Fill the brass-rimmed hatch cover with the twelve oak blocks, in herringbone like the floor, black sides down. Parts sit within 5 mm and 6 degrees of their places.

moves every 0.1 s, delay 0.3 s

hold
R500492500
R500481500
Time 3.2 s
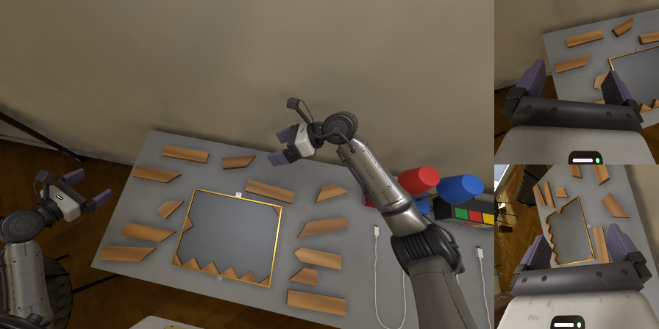C569 R522644314423564499531539586094e599628245 L391655292541555573583511445094e396643181 E512569

R500473500
R500473500
R500481500
hold
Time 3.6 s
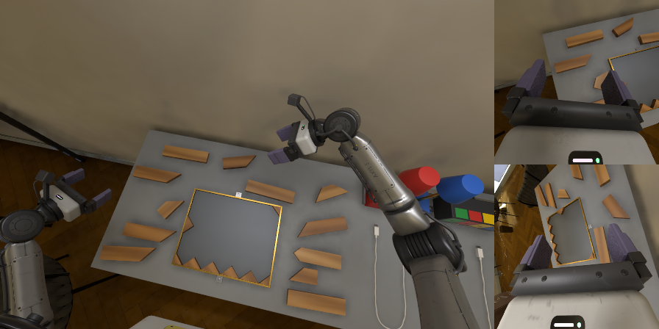C569 R522639314423564499531539586094e599627246 L391655292541555573583511445094e396643181 E512569

R500498500
hold
hold
B497500496
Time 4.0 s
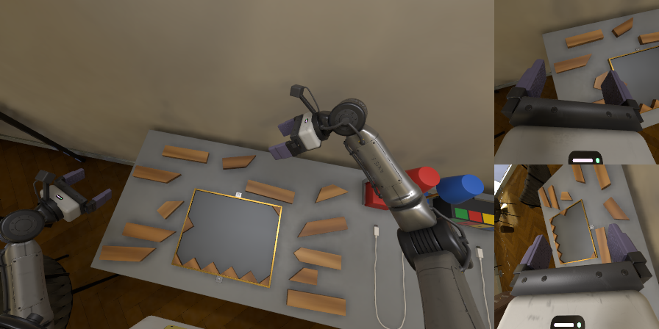C569 R522632314423564499531539586094e600624248 L391655292541555573583511445094e396643181 E512569

B489500485
B477500470
B466500455
B456498443
B449496433
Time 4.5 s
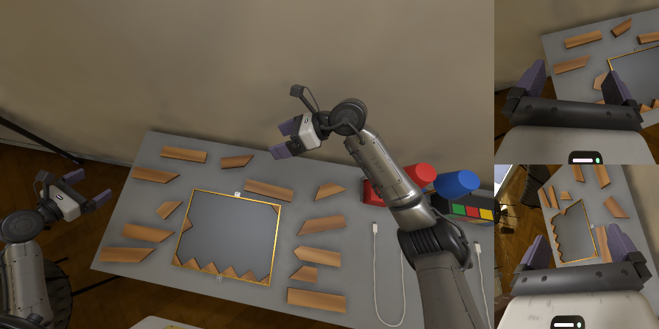C569 R522632315423564499531539587094e600624250 L391655292541555573583511445094e396643181 E512569

B444493427
B442490424
B442487424
B446485428
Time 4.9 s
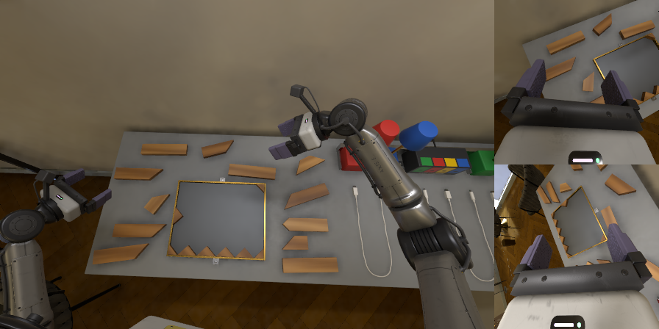C569 R522632314423564499531539586094e599624254 L391655292541555573583511445094e396643181 E512569

B453484435
B462485445
B471487457
B482490472
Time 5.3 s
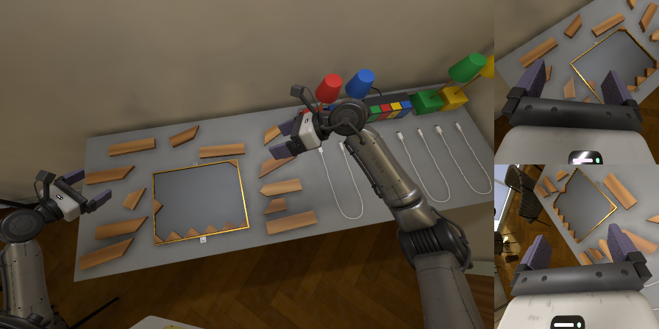C570 R522633314423564499531539586094e598624254 L391655291541555573583511445094e396643181 E512569

B492495487
hold
hold
hold
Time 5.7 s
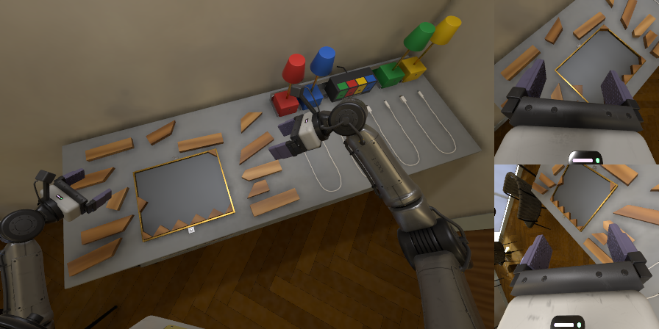C570 R522633314423564499531539586094e600624250 L391655291541555573583511445094e396643181 E512569

hold
hold
hold
E501500
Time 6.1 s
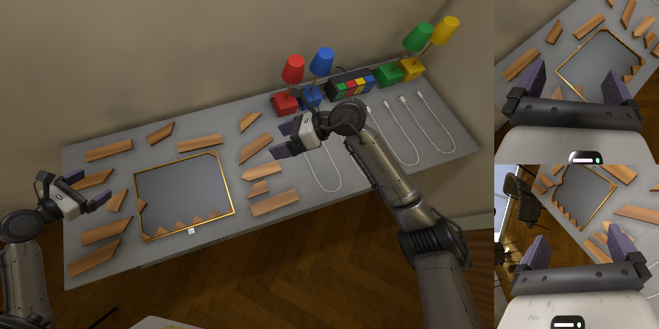C569 R522632314423564499531539586094e600624248 L391655292541555573583511445094e396643181 E512569

E516498
E544495
E579490
E609486
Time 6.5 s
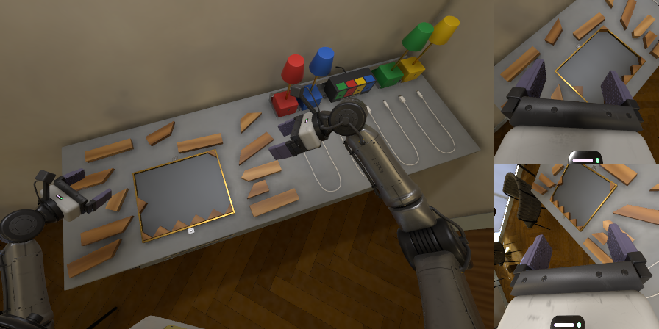C569 R522632314423564499532539586094e600624248 L391655292541555573582511445094e396643181 E512569

E625484
E624485
E604487
E569492
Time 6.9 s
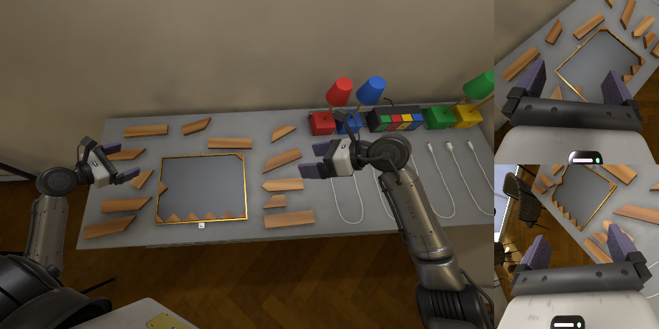C567 R547633303427564523557539572094e600625216 L416656323562555556561511421094e385644216 E530566

hold
hold
hold
hold
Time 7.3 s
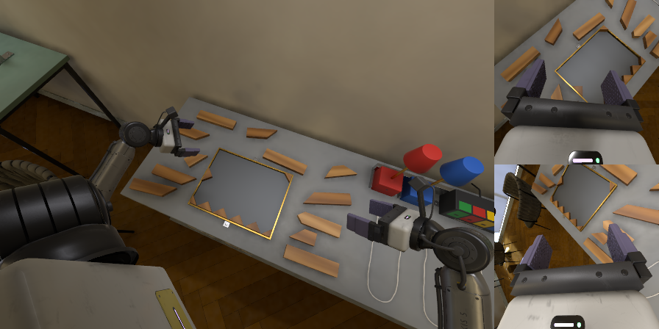C564 R572634278442564551581539543094e586626177 L460657349579555526524511404094e389645264 E554564

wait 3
L501500500
L504499501502501500500
L509499503504501500500
L515498505506502500500
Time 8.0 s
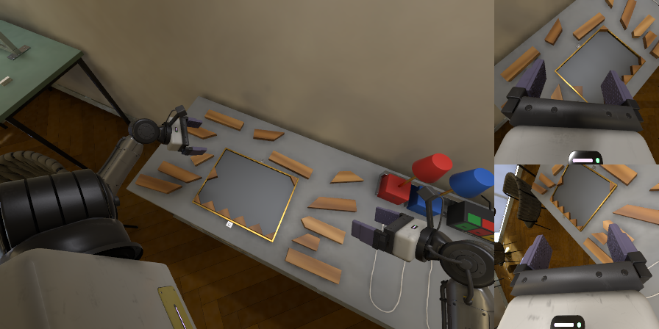C564 R573634276444564553583539540094e584626174 L464657350580555524521511403094e390645267 E556563

L521496507509503500500
L526494508511503500500
L532492509514504500500e513507515
L537489510517505500500e515507518
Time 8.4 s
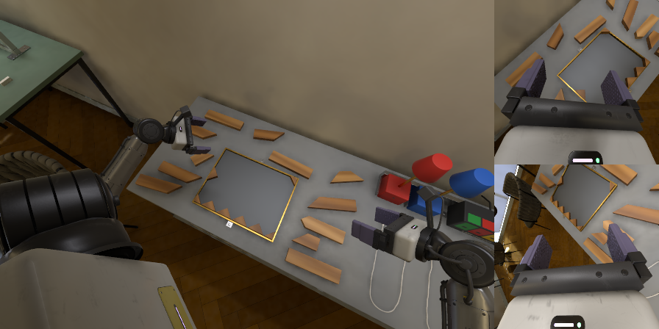C564 R573634276444564553583539540094e584626174 L468656352581553525519517403094e392646269 E556563

L542484511520506500500e519507520
L547480510522506499500e523508521
L551475509525506499500e525508523
L554469507528506498500e527507525
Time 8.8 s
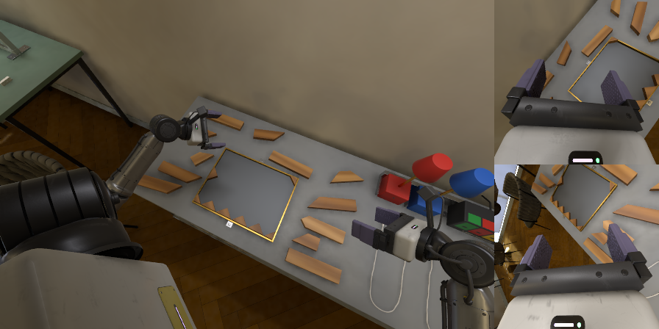C564 R573634276444564553583539540094e584626174 L482653356582547531513538408094e398649275 E556563

L557462504531507498500e530505527
L559456501534507497500e532503528
L560448496537506496500e534501530
L559442490540506495500e535498532
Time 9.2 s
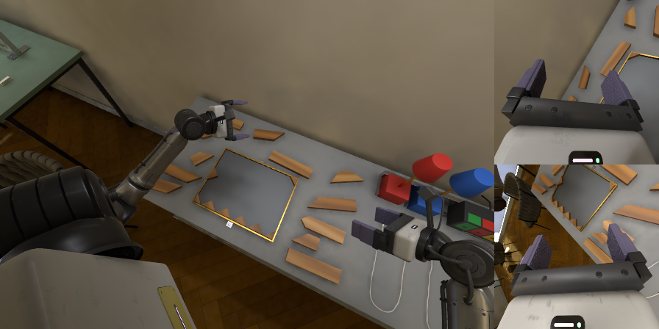C564 R573634276444564553583539540094e584626174 L503641359586533539506569428094e408652284 E556563

L557436484543506495500e535495533
L554431477545505493500e537492533
L550426468548504491500e537489533
L544425459550503490500e537486534
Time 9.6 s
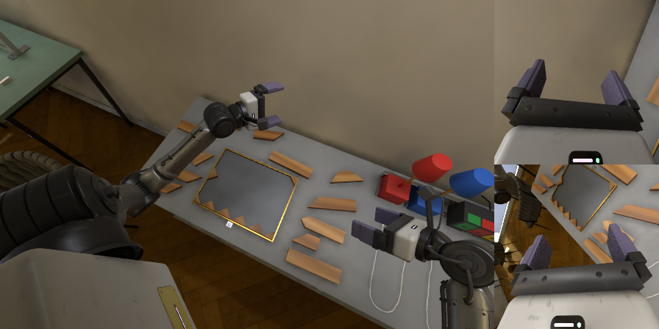C564 R573634276444564553583539540094e584626174 L528620357591506541506596474094e422652297 E556563

L538425450552502488500e537482534
L532427441554502486500
L525431433555501484500
L517439426556500481500
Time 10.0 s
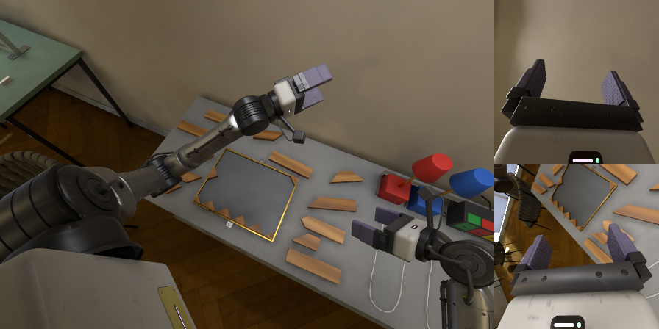C564 R573634276444564553583539540094e584626174 L548589343591469528517590541094e438648311 E556563

L509450421556500479500
L502461418556501478500
L496474417556501476500
L492487420555502474500e525462524
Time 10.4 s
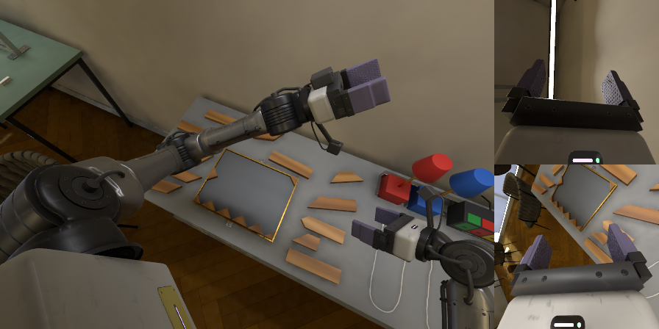C564 R573634276444564553583539540094e584626174 L558562315580440490532528591094e453638324 E556563

L488502425553503473500e523462521
L486514431553504472500
L485526442551505472500
L485534453551507472500e514455519
